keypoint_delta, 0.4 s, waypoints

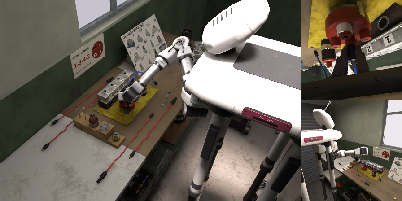R -97 1035 1135, -13 70 70, -98 0 -18, 16. Base. Camera 1145, 3 68 73, 100 -4 0

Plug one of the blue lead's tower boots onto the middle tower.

R500498500516500503487500498 B500500500
